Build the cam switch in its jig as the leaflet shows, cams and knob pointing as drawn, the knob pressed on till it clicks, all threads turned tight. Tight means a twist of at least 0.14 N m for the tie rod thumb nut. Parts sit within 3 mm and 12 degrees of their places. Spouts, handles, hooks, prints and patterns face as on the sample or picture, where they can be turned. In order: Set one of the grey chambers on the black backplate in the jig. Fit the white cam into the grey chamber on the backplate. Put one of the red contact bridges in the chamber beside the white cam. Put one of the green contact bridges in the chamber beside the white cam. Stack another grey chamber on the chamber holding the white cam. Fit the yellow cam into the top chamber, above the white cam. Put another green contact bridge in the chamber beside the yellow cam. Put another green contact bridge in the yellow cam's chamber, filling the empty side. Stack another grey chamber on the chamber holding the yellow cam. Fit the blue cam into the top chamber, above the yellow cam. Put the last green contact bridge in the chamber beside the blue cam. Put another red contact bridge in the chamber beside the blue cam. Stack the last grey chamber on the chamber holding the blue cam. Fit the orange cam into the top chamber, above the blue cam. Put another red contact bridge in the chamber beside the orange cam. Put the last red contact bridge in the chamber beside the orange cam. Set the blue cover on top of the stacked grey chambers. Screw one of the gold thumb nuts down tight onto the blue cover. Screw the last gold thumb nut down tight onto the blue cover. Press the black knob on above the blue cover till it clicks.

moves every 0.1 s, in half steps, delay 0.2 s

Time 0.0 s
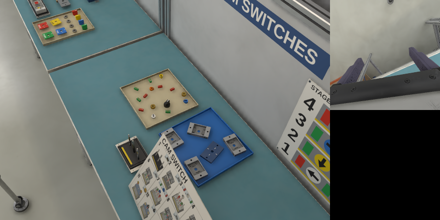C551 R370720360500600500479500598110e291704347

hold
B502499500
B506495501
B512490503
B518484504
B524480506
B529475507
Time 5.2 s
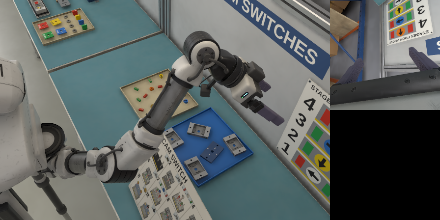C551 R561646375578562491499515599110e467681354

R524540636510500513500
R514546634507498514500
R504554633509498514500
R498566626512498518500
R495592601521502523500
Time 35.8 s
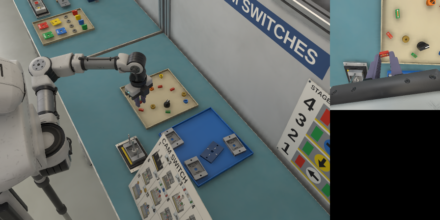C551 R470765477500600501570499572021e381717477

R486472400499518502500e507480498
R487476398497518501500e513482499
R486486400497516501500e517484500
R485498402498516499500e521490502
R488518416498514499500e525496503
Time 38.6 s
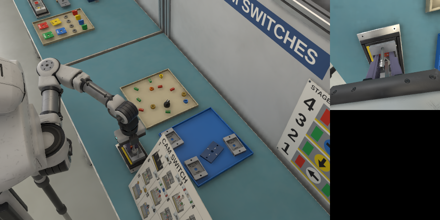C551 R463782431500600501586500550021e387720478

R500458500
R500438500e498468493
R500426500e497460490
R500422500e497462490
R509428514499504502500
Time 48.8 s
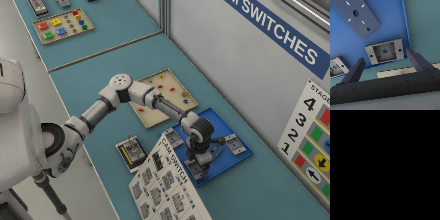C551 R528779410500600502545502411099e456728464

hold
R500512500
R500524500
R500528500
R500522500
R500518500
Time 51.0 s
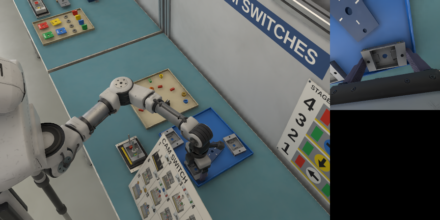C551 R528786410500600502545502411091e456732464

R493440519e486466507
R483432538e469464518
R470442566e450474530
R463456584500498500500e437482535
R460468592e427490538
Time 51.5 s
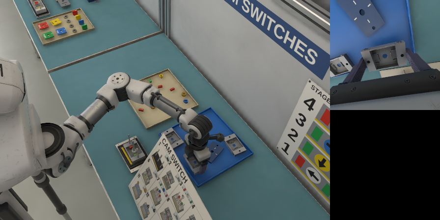C551 R527777413500600502545502411091e453726466

R456470590500498500500e427490533
R449466585e424490530
R439464573499498502500e421480525
R429466528e422456517
R421470482500498500500e432452510
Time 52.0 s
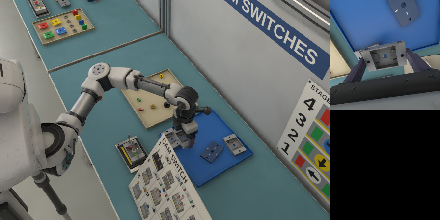C551 R514766437500600501547501412091e434723475

R416478452502498501500e444468506
R412486446e448488507
R405498456499498502500e439498508
R400504471e424502509
R399506484499496502500e418510506
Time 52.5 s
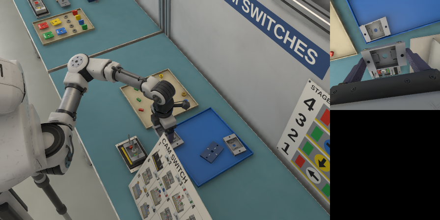C551 R494759433500600502548502412091e417714478

R406508489e419516504
R424508491e434512500
R447504492
R474502496
hold
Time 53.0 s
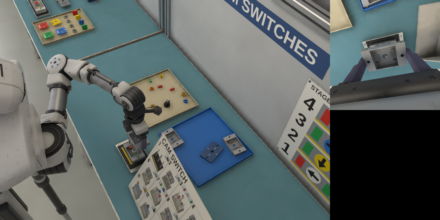C551 R469760429500600502550502413091e396716479

R500500500
hold
R500500500
R500504500
R500510500
R500514500
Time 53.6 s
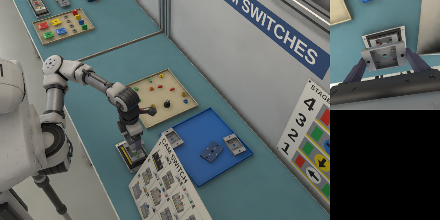C551 R466761428499600501550502413091e394717479

R500518500
R500526500
R500534500e495512502
R500544500
R498552499
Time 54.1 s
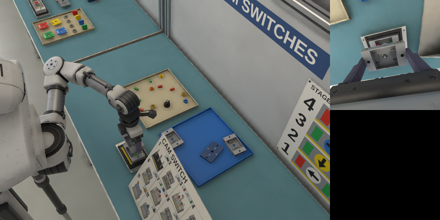C551 R466765428499600501550502413091e394720479

R500550500
R500540500
R500528500
R500518500
R500508500
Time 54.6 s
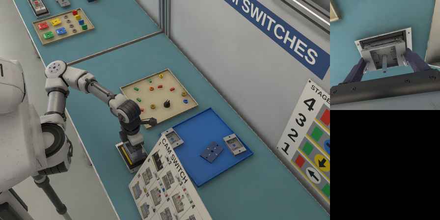C551 R466777428499600501550502413091e393726480

hold
R500502500
hold
R500502500500498500510
R500502500500498500508
hold
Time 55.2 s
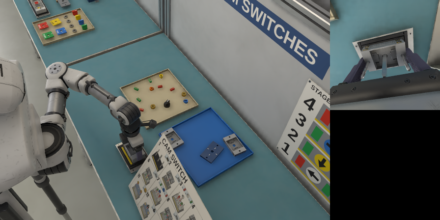C551 R465779428499600501550501413091e393727480

hold
hold
hold
R500496500
R500474500e501482498
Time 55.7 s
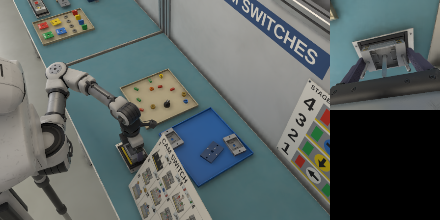C551 R465780428499600501550501414099e393727480

R500448500e501466496
R500420500e500456496
R502404505e500456496
R509418532498492499500e488466493
R514444563498480499460e470466488
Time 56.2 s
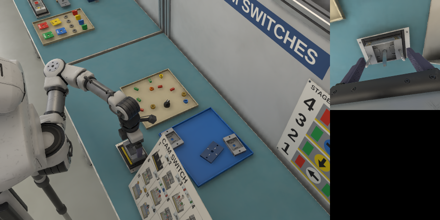C551 R466770428500600501550501414099e393721480

R519476589500472500460e466476489
R522498601500468500460e475492492
R525512606500466500500e484506498
R527516607502466501460e491508501
R525520606502466501460e499508502
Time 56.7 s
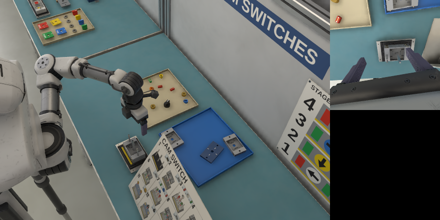C551 R469757445500600500565500424089e387715477

R525522606502466501465e507510503
R525522606500466500500e511512504
R527522605501466498500e517510505
R527522605503466499500e524506505
R525522605503466499500e532508506
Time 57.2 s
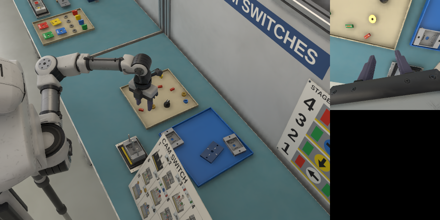C551 R476762473499600500585501448039e387717478

R525522606502466501500e532512506
R527522607502466501500e545512507
R527524605502464501500e545512505
R527524605503464499500e554510504
R527522605501466498500e561512503
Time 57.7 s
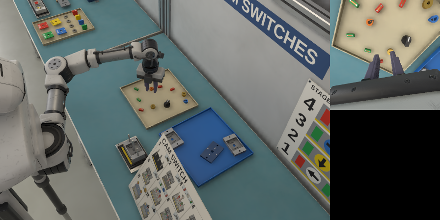C551 R481767498499600500596501473026e395720480

R527524607503468499500e571512500
R526528603502468501500
R525532596502468501500
R520534575502476501500
R514530551503484499500
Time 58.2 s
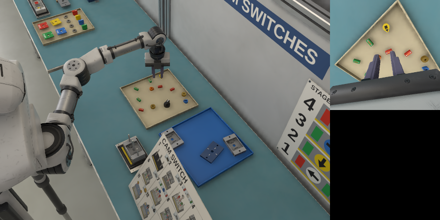C551 R488773528499600500600501507026e413723480

R509520527503492499500
hold
hold
hold
R500516500
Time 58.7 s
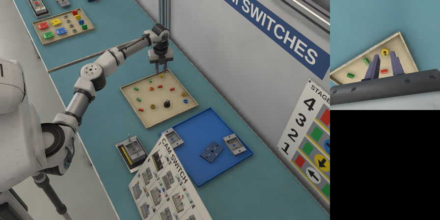C551 R491779540499600501598500520026e426727478

R498532499
R498534499
R500526500
R501514498
hold
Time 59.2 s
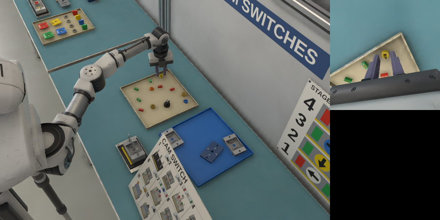C551 R491783540499600501598500520026e425729478

R500500500
R502500501500500500488
hold
hold
hold
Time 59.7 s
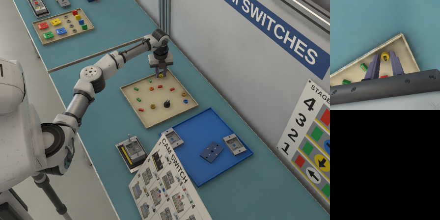C551 R491785540499600501598500520026e425730478

hold
R500500500500500500495
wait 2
R500482500
R500462496e498472499
R494442476500508500500e473464504
R487434452500516500500e445462508
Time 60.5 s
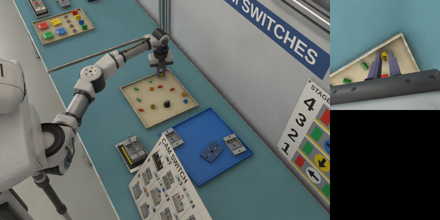C551 R491783540499600501598500520017e425730478

R481446424500524500500
R476468402497530501500
R473480393497534501500
R474482391498534499500e426488501
R474482391498536499500e434486498
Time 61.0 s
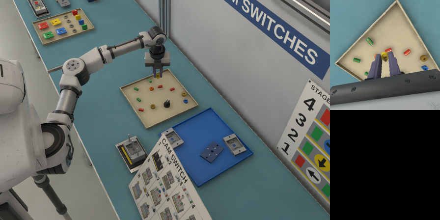C551 R487771523499600502600501501017e410722480

R474480391497536501500e444490495
R476482392497536501500e453492494
R476482392497534501500e462490494
R474482391497534501500e468490494
R474482391498534499500e470496495
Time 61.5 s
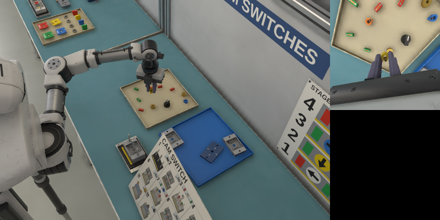C551 R481766494500600501595501470017e393719479

R476482392500536500500e476494495
R474482391499536502500e484492496
R474482391497536501500e491492496
R475482394498534499500e494494498
R476486392498534499500e504496500
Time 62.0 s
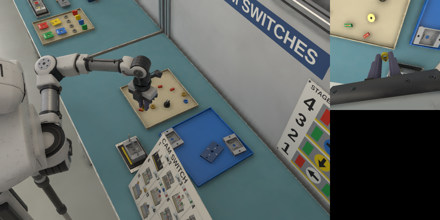C551 R474761466499600502581502442017e386717478

R476490392497536501500e513492501
R475498394497534501500
R477506401498532499500
R482508420498526499500
R488508444499518502500e525496503
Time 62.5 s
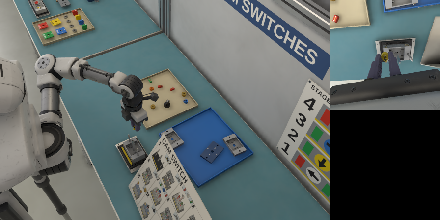C551 R468759441500600501562501422017e387715478

R495504470499510502500e514492501
hold
R501500498
hold
hold
R500504500500498500500
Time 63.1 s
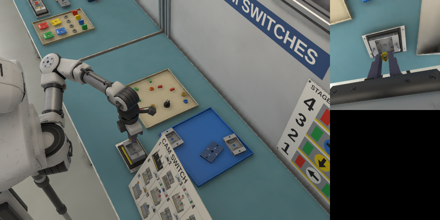C551 R465760428499600501550501413017e392714478

R500510500500496500500
R500514500
R500518500
R500524500
R500532500
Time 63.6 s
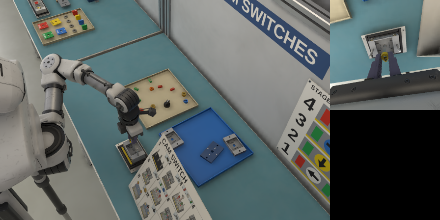C551 R466763428499600501552501414017e392715478

R500542500e497516503
R500550500
R500546500
R500538500
R500528500
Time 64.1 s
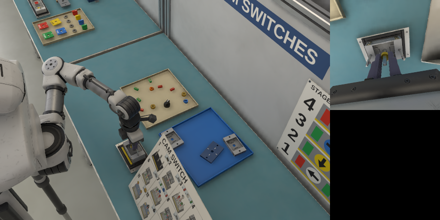C551 R465773428499600501552501414017e392720479

R500520500
hold
hold
R500502500500500500510
R500502500500500500505
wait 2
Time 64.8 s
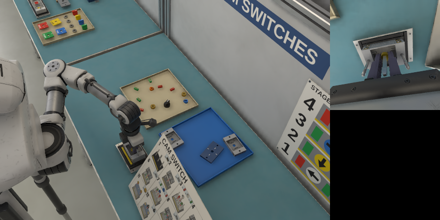C551 R465778428499600501552501414017e392723480

R501498498
R500478500
R500452500e497472497
R500424500e496456494
R500410506e495454491
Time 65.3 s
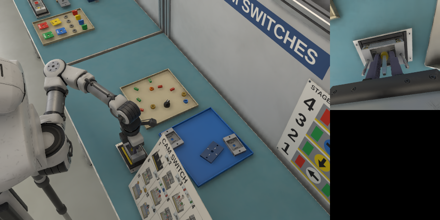C551 R466777428499600501552501414022e392723480

R501422537500496500500
R500446571500494500508
R499478596500492500500e445490487
R498504609500490500500e440484483
R498522613500490500500e451500487
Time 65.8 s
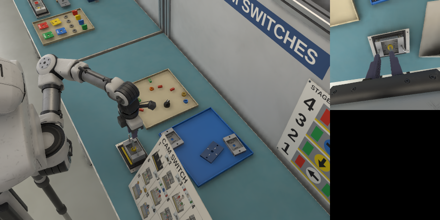C551 R466758435500600501554501416022e388715478

R500532614500490500500e467522496
R499538611500490500500e477530499
R498542609502490501500e487530501
R499544607503490499500e488532502
R500544610503490499500e497528503
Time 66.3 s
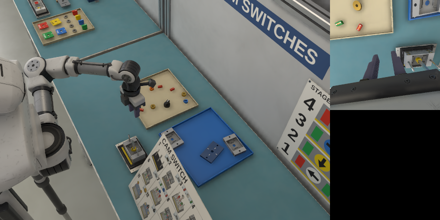C551 R465763464499600500561500421030e376717475

R501546608502490501500e500526504
R502548600502492501500e510524506
R501542580503494499500e509524506
R501534556501496498500e509516504
R502520529e506510502
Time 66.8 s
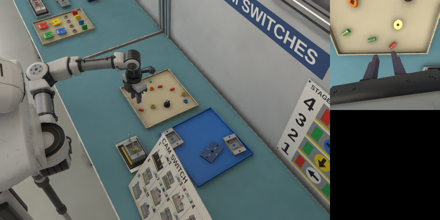C551 R464775492499600500568501426030e376724476

R501508509502498501500
hold
hold
R502516501
R502532501
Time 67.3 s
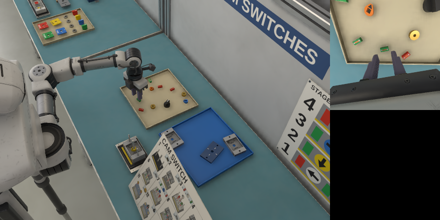C551 R464779500499600501569501428030e377727477

R501534498
R500526500
R500514500
hold
hold
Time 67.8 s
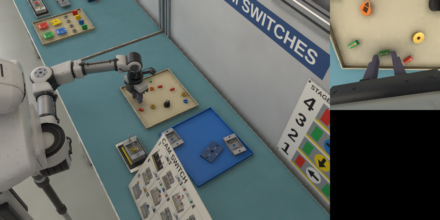C551 R464785500499600501569502428030e377730477

R500500500500500500488
hold
hold
hold
hold
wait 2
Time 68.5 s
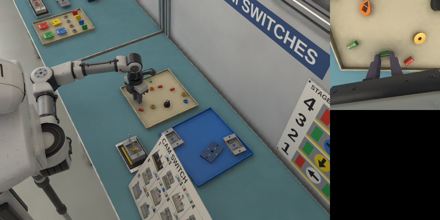C551 R464786500499600501569502428021e377731477

R500500500500500500496
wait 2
R500482500
R500462496500498500500
R500440478500488500500e497464497
R499428454500474500500e490458494
R499436426498460499500e490456492
R499450405498448499500
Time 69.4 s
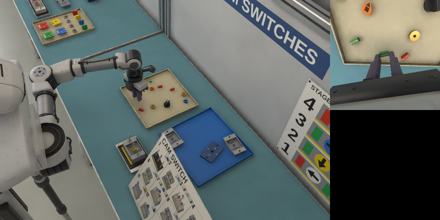C551 R464779498499600501572502431021e377727477

R498460396497442501500
R499462394497442501500e497462492
R499462392499442502500e501454492
R499462392500440500500e506448490
R499464392498440499500e507446488
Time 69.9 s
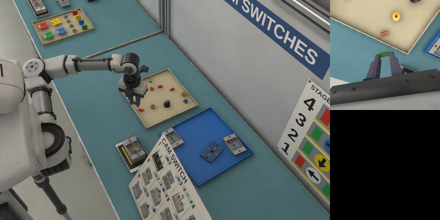C551 R464765475500600501595501469021e375717475

R499468392498440499500e514444486
R498480392497442501500e523452490
R499496394497442501500e533480502
R500516408497450501500e535494509
R501538427498460499500e537514515
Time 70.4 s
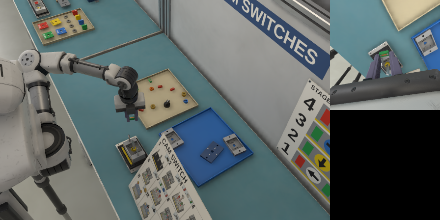C551 R464757446500600501597500522021e378703471

R501560460500476500500e530540523
R500572485
R501564498
R500546500
R500524500
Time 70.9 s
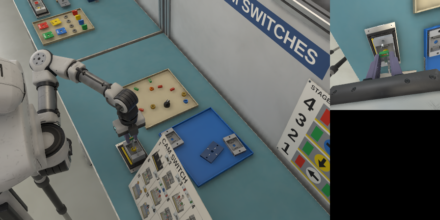C551 R464768431499600500587500550021e386708475

hold
hold
R500500500
hold
R500506500
R499510502
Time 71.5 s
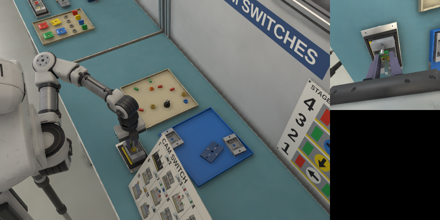C551 R464774431500600501587500550021e387711477

R499510502
R499510504
R499512502
R500514500
R500510500
